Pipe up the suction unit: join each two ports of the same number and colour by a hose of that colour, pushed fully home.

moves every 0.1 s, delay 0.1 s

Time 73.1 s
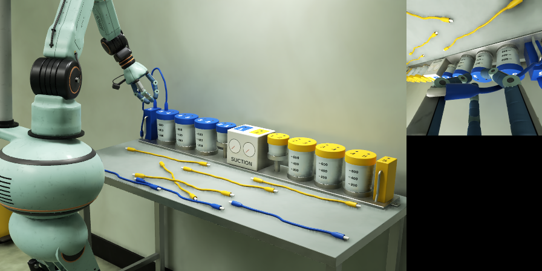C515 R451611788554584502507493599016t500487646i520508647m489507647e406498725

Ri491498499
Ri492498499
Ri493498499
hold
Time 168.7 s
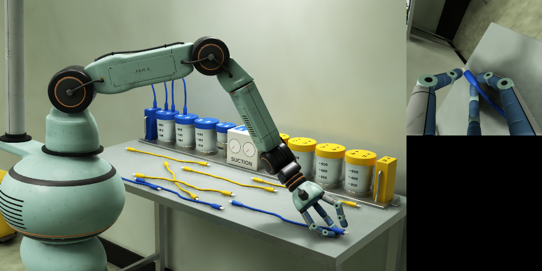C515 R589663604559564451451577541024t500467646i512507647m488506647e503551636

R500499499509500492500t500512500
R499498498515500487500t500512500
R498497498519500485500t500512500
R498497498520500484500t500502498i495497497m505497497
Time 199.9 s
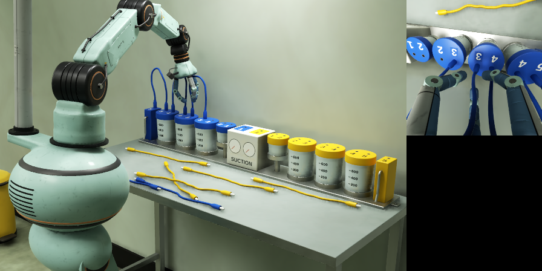C515 R487610803522598498464510593034t500475647i522513646m478512646e444528725

R499449500499503500500
R498451498
R489458488
R480467476
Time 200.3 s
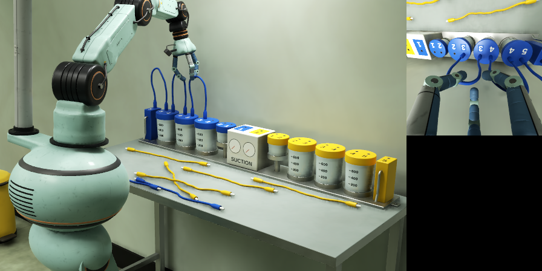C515 R486588802522598497468510594034t500475647i522513646m478512646e442521721

R475483465499499499500
R476499458498499499500
R489512456495498499500
R503521456492497498500
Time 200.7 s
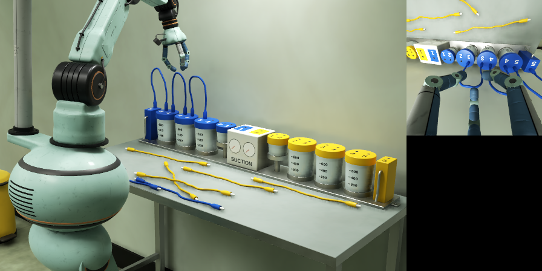C515 R476583786523597495467513593034t500475647i522513646m478512646e435503707

R513526457490496497500
R516527458490496497500
R516527459490496497500
R515527458490496496500
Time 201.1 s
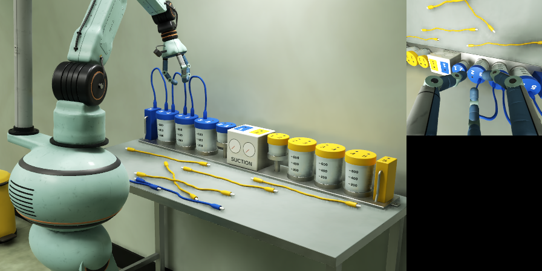C515 R482594767528595484462527589034t500475647i522513646m478512646e437500703

R515526459491496496500
R516526460491496497500
R516527459490496497500
R516527459491496496500
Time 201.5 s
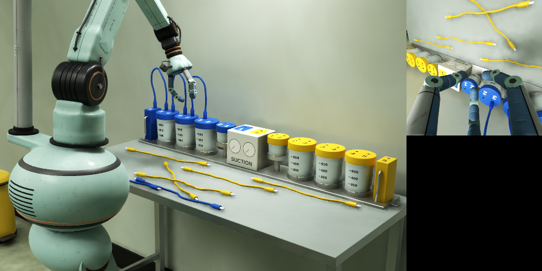C515 R489605749534590473458540581034t500475647i522513646m478512646e439499701

R516527458491496496500
R515526458491496496500
R515527459490496496500
R516527459490496496500
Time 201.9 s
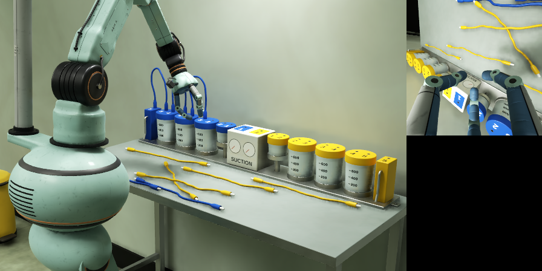C515 R496617730541583463456553572034t500475647i522513646m478512646e444501701

R516527459491496497500
R515527458491496497500
R515527458491496496500
R515527459491496496500
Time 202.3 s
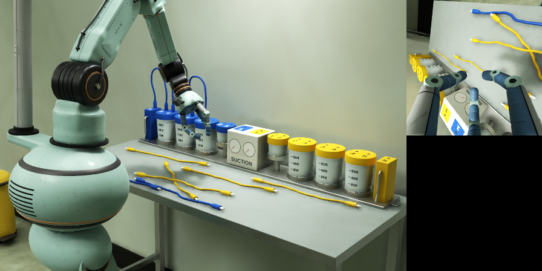C515 R503629712547575454455565561034t500475647i522513646m478512646e451507704

R515527459491496496500
R516527458491496496500
R516527459491496496500
R515526460491496497500
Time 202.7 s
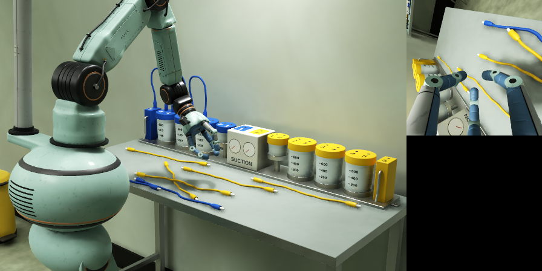C515 R510640693554566448456575549034t500475647i522513646m478512646e462517706

R512521468493496497500
R508515477495497497500
R504508488
R501502496
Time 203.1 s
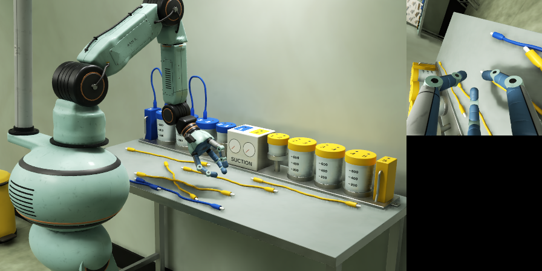C515 R515648681559559445457581539034t500475647i522513646m478512646e469526707

R500500499499500500500
hold
hold
B499500500
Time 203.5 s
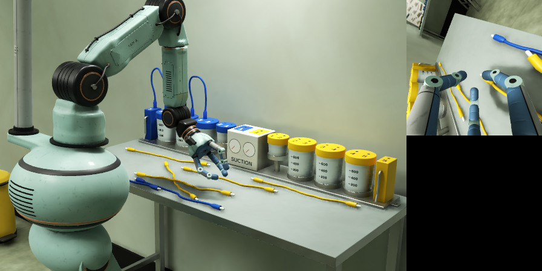C515 R515649680559558444457581539034t500475647i522513646m478512646e470526707

B491498500
B477495500
B462491500
B452489500
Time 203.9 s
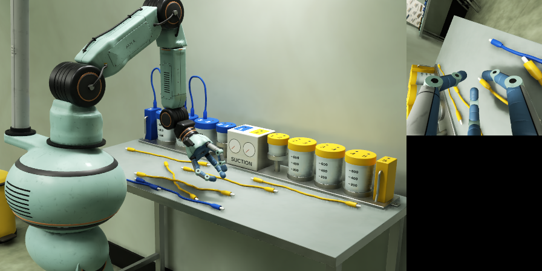C515 R511649673559558444457581538034t500475647i522513646m478512646e465526699

B448488500
B451489501
B460491501
B473494500
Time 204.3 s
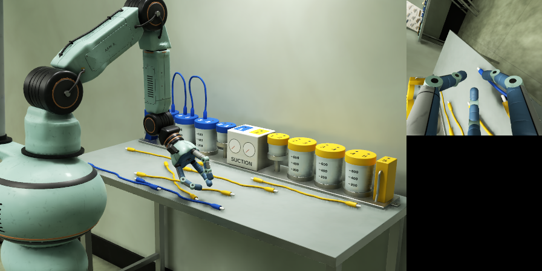C515 R500648653560558445457581539034t500475647i522513646m478512646e454526680

hold
hold
hold
R500501501
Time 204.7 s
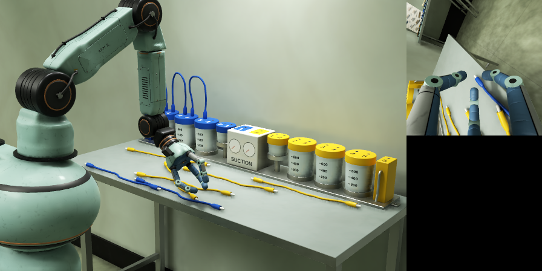C515 R499649652559558444457581539034t500475647i522513646m478512646e453526678

hold
hold
hold
hold
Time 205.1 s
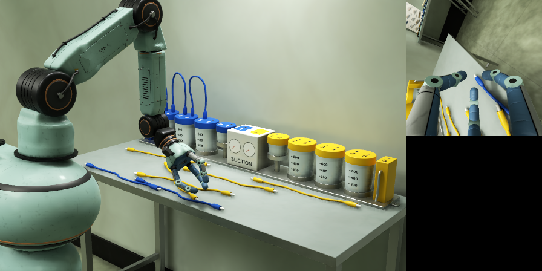C515 R499649651559558444457581539034t500475647i522513646m478512646e453526678

R506505500
R513510499501499500500
R519514499
R521517500501498500500
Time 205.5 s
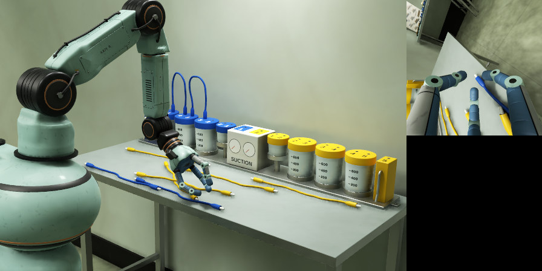C515 R504652651560558445456581539034t500475647i522513646m478512646e457530677

R518520500
R514521500
R507518500
R502514500
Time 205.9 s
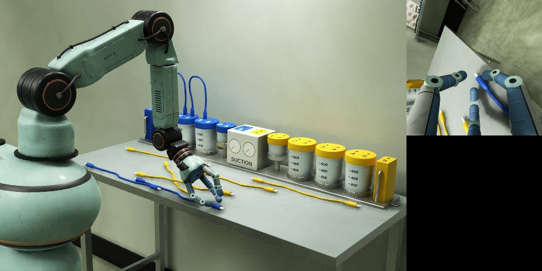C515 R510661651560559446456581539034t500475647i522513646m478512646e462538677

R500508500
R500504500
R500501500
R500501500500499500500i500501501
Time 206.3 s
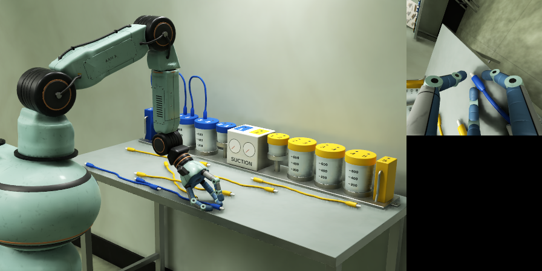C515 R510663651561559446456581539033t500475647i522512646m478511646e463540677

Rm500502501
Rm500503501
Rt500506500i495499501m505500501
R500501501i496499500m504499500
R500502502t500505498i492497497m507497497
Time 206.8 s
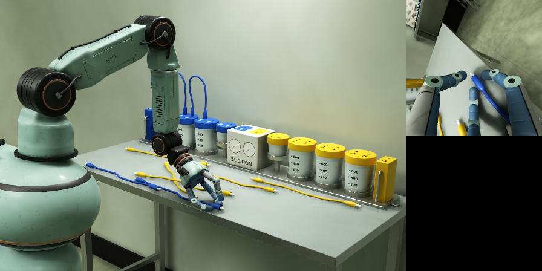C515 R510663651561559447456581538028t500478647i520511647m480510647e463540678

Rt500511495i485492493m514493493
R500501500t500515493i480489489m520490489
R500501500
hold
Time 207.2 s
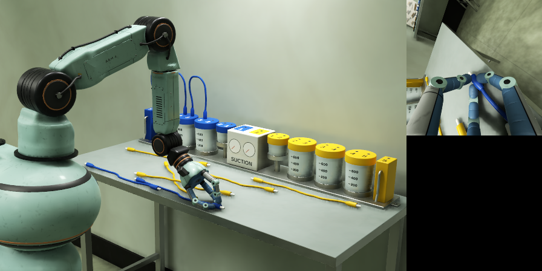C515 R510664651561559447456581538007t500491642i512504643m488504643e463541678

Rt500504498
R500499500
R503493500500499500500
R507488499500498500500
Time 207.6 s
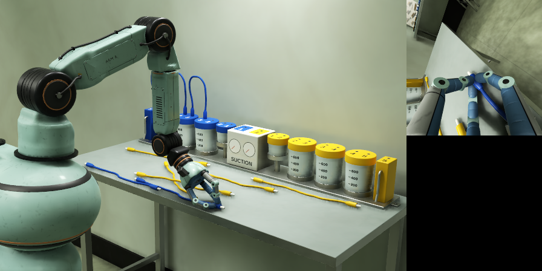C515 R510663651561559447456581538007t500491642i512503643m488504643e463540677

R518490499500496500500
R529495498500494500500i484496491
R535498498501493500500
R536499498501492500500
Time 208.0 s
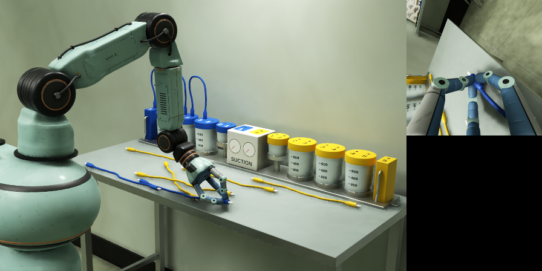C515 R519660651565559451453581535007t500491642i512504643m488504643e466537672

R536501498500492500500
R533503498500492500500m516496492
R523508499500494500500
R511513500
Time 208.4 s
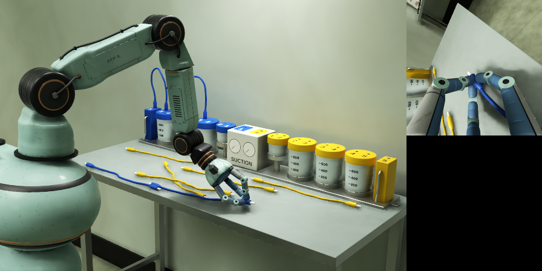C515 R535661650569559459449581530007t500492641i512504643m488504643e472540666

R504509500501499500500
hold
hold
hold
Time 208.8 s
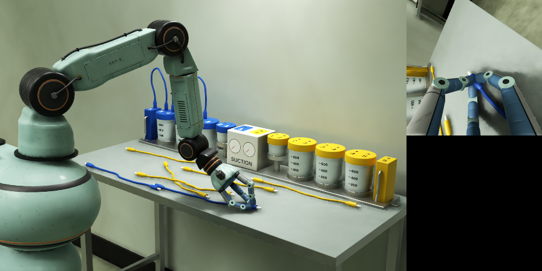C515 R536664650570560460448580530007t500492641i512504643m488504643e473542665

Rt500502499i488497494m512497494
Rt500501499i496499498m504499498
Rt500499500i501501500m499501500
Rt500497500i503502500m497502500
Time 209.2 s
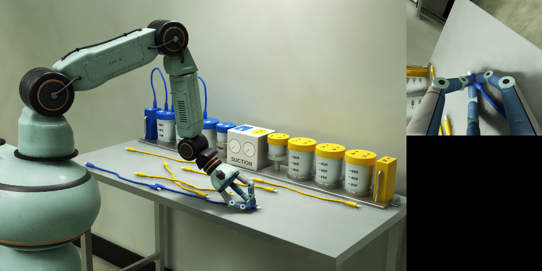C515 R536664650570559460448580530009t500491641i514504644m487504644e473542665

Rt500495501i504502500m496502500
Rt500482504i514510502m485510502
Rt500481504i513510502m487510502
Rt500484503i510509502m490509502
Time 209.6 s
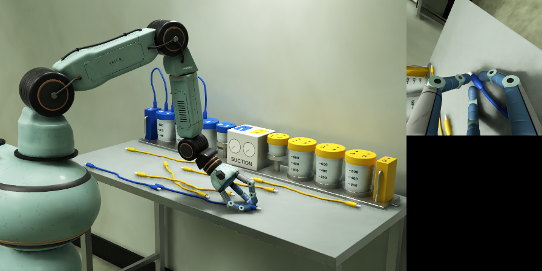C515 R536663650570559460449580530033t500476645i523510645m477510644e473542665

Rt500491501i507508502m493508502
Rt500496501i507508502m494508502
Rt500498501i507509503m493509503
Ri507510503m493510503
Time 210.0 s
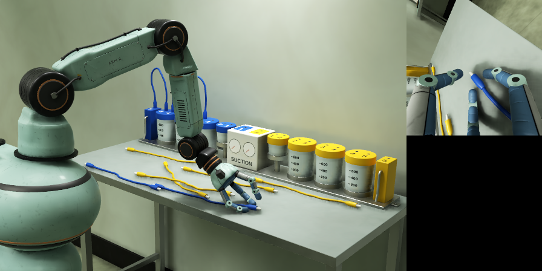C515 R536663650570559460449581530044t500467646i526512645m474512645e473542665

Ri507511502m493511503
Ri507511502m493511503
R500504500500500501500i507512502m492512503
R500502500501500503500m492512503
R500499499503500506500i507512502m491513502
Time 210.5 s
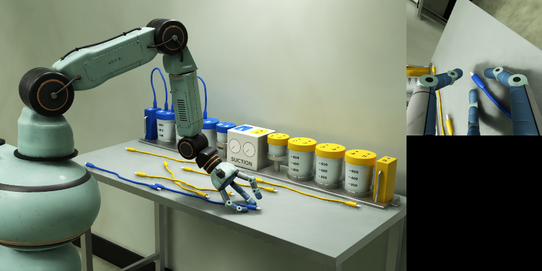C515 R536662650570560461448580530047t500467647i528514646m473513646e472540665

R500495499505500510500i506512502m492513502
R500492500506500512500
R500489499507500514500i503507501m496508501
R500487499508500516500i500501500m499504500
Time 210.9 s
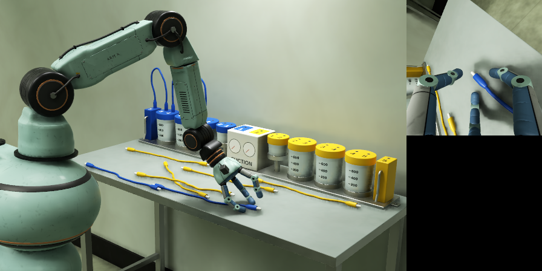C515 R536660650560572466437569535062t500467647i534525648m466524648e471531659

R501488499509501516500i496493499m504494499
R501489500509501515500i495491499m505491499
R501491500508500514500m505492499
R501492500507499514500
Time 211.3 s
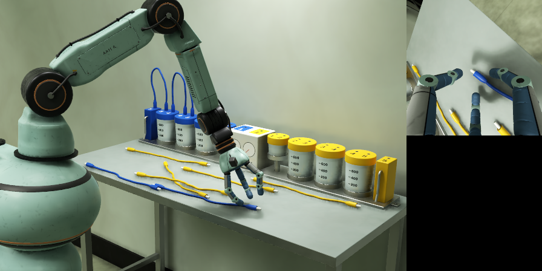C515 R536655650542588476424548544055t500467647i531519647m468520648e470523651

R501492499507500514500m502498499
R501492499508500514500
R500493499509500515500
R500493500509500516500
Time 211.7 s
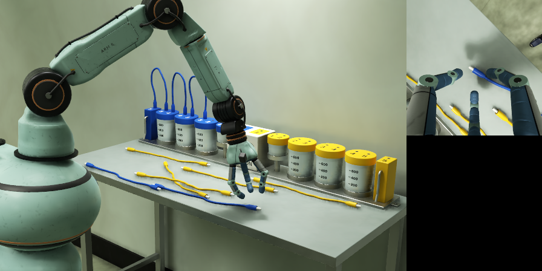C515 R536652650523596486416526548051t500467647i529517647m471517647e472522644

R500493501508500514500
R500495501506500510500
R500497501504500506500
hold
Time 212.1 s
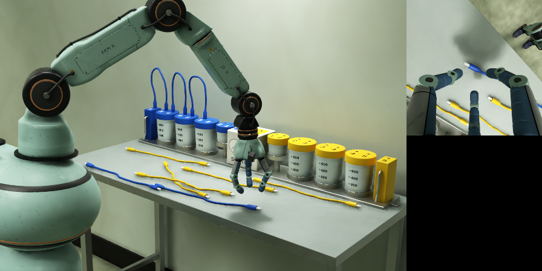C515 R536649650505600497413506550051t500467647i529517647m471517646e474523640

R500500500500500501500
hold
hold
Ri489494500m511494500
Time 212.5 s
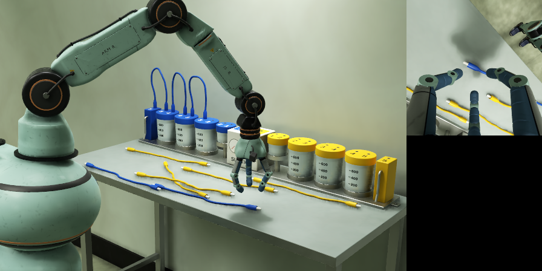C515 R536649651504600498413504550051t500467647i529517647m471517646e474524640

Ri487492500m512493500
hold
hold
hold
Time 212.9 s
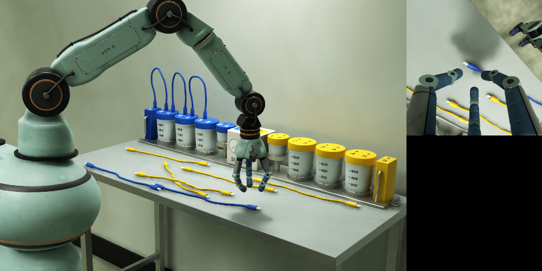C515 R536649651504600498413504550034t500467647i518510647m482511647e474524640

Rm501499500
hold
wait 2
R500506500500499500500
R500513500500498500500
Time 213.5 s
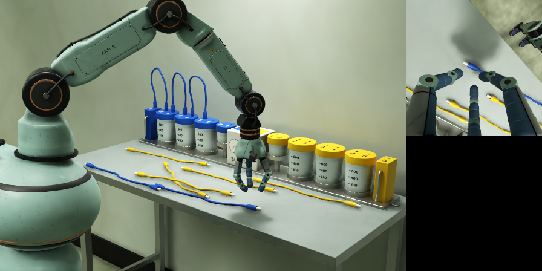C515 R536650650504600498413504549031t500467647i516509647m483510647e474524640

R500519501500497500500
R500521501501497500500
R500523501501498500500
R500522500500498500500
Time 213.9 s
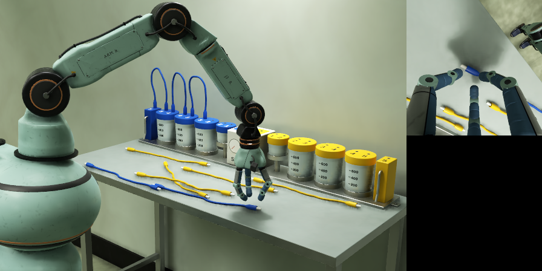C515 R536659651503600499411504546031t500467647i516509647m483510647e478530641

R500517500
R500512500
R500507500
hold
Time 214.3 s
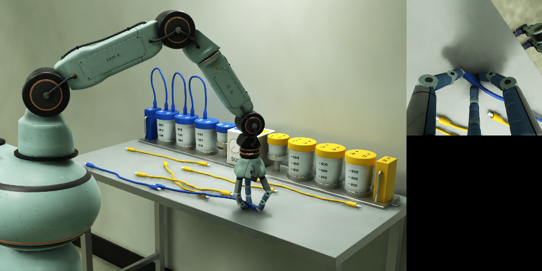C515 R536664651504600498411504545031t500467647i516509647m483510647e479534641

hold
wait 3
Ri495497500m505497500
hold
hold
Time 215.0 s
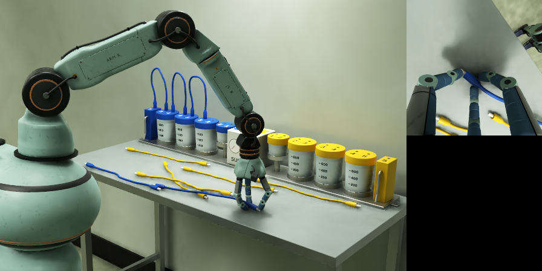C515 R536664651504600498411505545029t500467646i515508647m485509647e479534641

hold
Ri498499498
Ri497498498
Ri496498497
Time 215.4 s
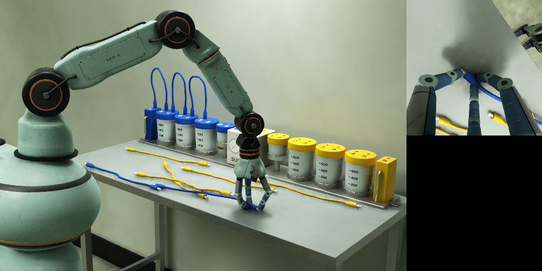C515 R536664651504600498411505545025t500467646i513507647m488507647e479534641

Rm502500500
Ri495497497
Rm503499499
hold
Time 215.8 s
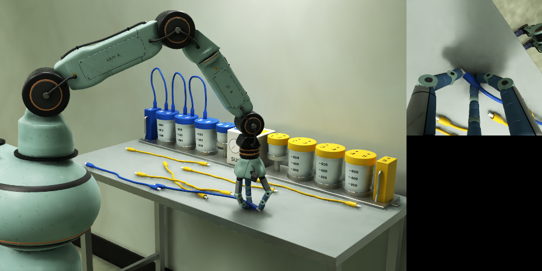C515 R536664651504600498411505545024t500467646i511507646m488507647e479534642

hold
hold
R498501500497500494500
R498500500494500487500
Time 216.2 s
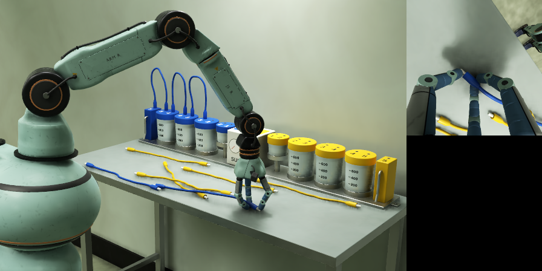C515 R536664651505600497411506545024t500467646i511507646m488507647e479533642

R497499501493500486500
R497499501494500488500i502501502m500501500
R498499502495500489500i504503504
R498500502495500489500i505504505
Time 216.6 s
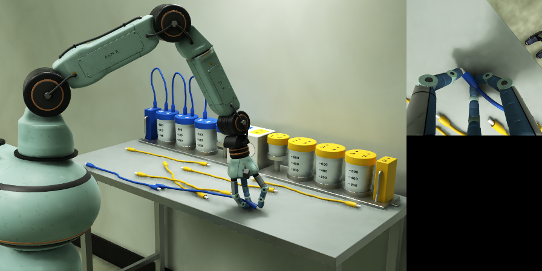C515 R535664651525596488414528543024t500466647i511506646m488507647e475529647

R497500502494500488500i502502502
R497501501494500488500i502502501m500499500
R499501501495500490500i501502499
Ri501503498
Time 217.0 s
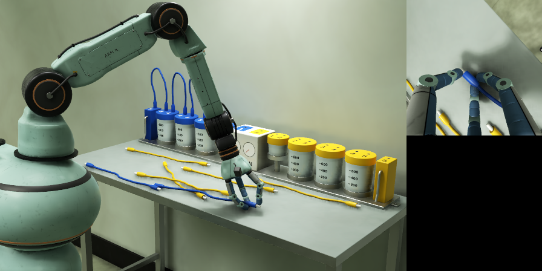C515 R535663651541589480420545539025t500467647i512506648m488507647e473529652

Ri500503497
Ri499502497
R500500500i499499500
Ri499498501
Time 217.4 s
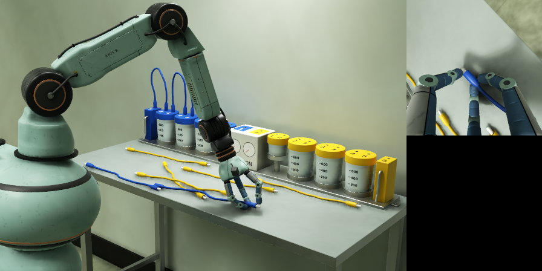C515 R535663651543588479421548539026t500467647i512509645m488507647e473530653

hold
R499500499498500497500i499498501
R499501500495500490500
R499501501492500483500
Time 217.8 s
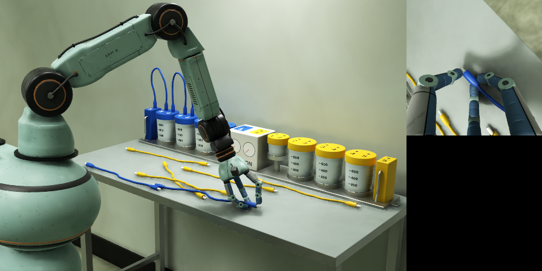C515 R535663651546586477423552538025t500467647i512508647m488507647e473531655

R498501502490500479500
R499501503492500482500
R499501502495500489500
R499500500497500494500
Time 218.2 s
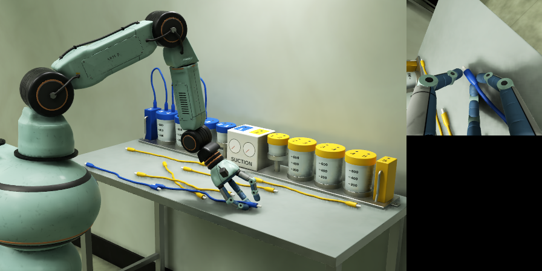C515 R535663652566568467439574530024t500467647i512507647m488506647e472538663

R499500500499500497500
R500501500499500498500
hold
R500500500
